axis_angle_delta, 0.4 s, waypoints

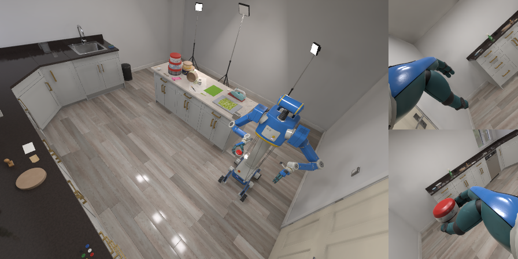R 530 -121 266, 77 56 -31, 59 -81 0, 55, tips 15 13 124, 20 82 125, 4 82 125. L 539 272 270, 63 -11 -77, -76 13 -64, 79, tips 15 0 125, 21 -94 125, 4 -94 125. Base. Camera 1629 67 1527, -57 -40 -72, -67 74 12

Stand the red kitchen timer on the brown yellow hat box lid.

right position: -0.1 -0.1 0.1; rotation: 0.50 -0.86 -0.04 0.1; gripper: 4.0; thumb: 0.5 4.5 -1.4; index: 0.0 -3.0 -0.7; middle: 0.1 -1.7 -0.4
left position: -0.1 -0.1 0.1; rotation: 0.38 -0.92 0.03 0.1; gripper: 7.9; thumb: 0.0 0.0 0.0; index: 0.0 0.0 0.0; middle: 0.0 0.0 0.0
base: -6.1 -0.1 0.0
